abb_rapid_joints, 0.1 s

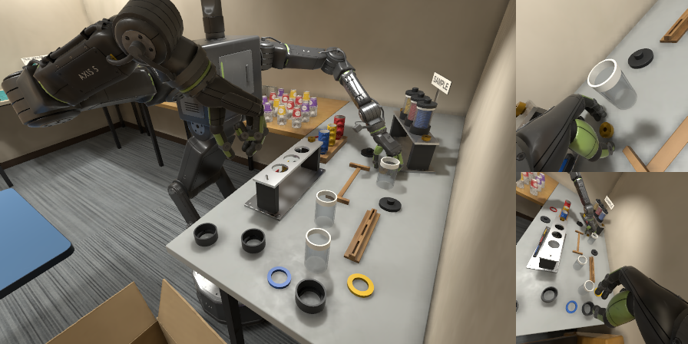R joints 130 81 -110 97 125 -83 -43, 403 -371 363, -1 0 -100, 46 89 -1, 18, tips 15 30 124, 24 63 125, 6 63 125, -10 40 66, -21 39 60. L joints 77 54 -109 87 54 -27 42, 548 291 22, 0 1 -100, -96 27 0, 47, tips 15 -16 125, 24 -78 125, 6 -78 125, -10 -40 66, -21 -39 60. Torso joints 463. Base. Camera 683 -685 573, -52 67 -53, 81 58 -6
T_ROB_R: MoveAbsJ [130.3,80.8,-109.6,97.0,124.5,-82.7,-43.2], vmax, fine, tool0;
T_ROB_R: g_MoveTo 17.7;
T_ROB_R: Set_thumb [14.9,30.4,124.3];
T_ROB_R: Set_index [24.0,63.1,124.9];
T_ROB_R: Set_middle [6.2,63.2,125.1];
T_ROB_R: Set_ring [-9.7,39.8,66.1];
T_ROB_R: Set_little [-20.9,39.4,59.8];
T_ROB_L: MoveAbsJ [76.8,54.2,-109.4,87.1,54.2,-27.4,42.3], vmax, fine, tool0;
T_ROB_L: g_MoveTo 46.8;
T_ROB_L: Set_thumb [14.9,-16.0,124.8];
T_ROB_L: Set_index [23.6,-77.8,125.4];
T_ROB_L: Set_middle [6.2,-77.9,124.9];
T_ROB_L: Set_ring [-9.8,-39.7,66.2];
T_ROB_L: Set_little [-21.0,-38.9,59.7];
Set_torso [462.6];
Set_base [0.0,0.0,0.0];

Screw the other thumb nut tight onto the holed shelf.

T_ROB_R: g_MoveTo 17.6;
T_ROB_R: Set_thumb [14.8,30.4,123.8];
T_ROB_R: Set_index [24.0,62.9,124.9];
T_ROB_R: Set_middle [6.1,63.0,124.6];
T_ROB_R: Set_ring [-9.7,39.8,66.0];
T_ROB_R: Set_little [-20.7,39.4,59.9];
T_ROB_L: MoveAbsJ [75.9,53.9,-109.2,86.4,53.4,-26.7,42.7], vmax, fine, tool0;
T_ROB_L: g_MoveTo 46.6;
T_ROB_L: Set_thumb [14.8,-16.1,124.8];
T_ROB_L: Set_index [23.5,-77.6,124.6];
T_ROB_L: Set_middle [6.2,-78.0,124.7];
T_ROB_L: Set_ring [-9.9,-39.6,66.1];
T_ROB_L: Set_little [-20.7,-39.0,59.8];
Set_base [0.0,-0.1,0.0];
